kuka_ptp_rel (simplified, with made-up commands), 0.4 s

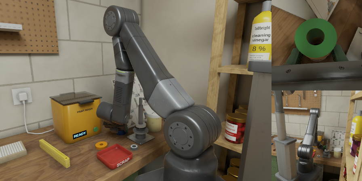R joints -19 51 119 -111 40 166, 531 44 17, 54 -45 -71, -64 -77 0, 54. Torso joints 516. Base. Camera -262 316 417, 89 -40 -21, -41 -91 0

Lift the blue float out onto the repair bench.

GRIP(71.3)
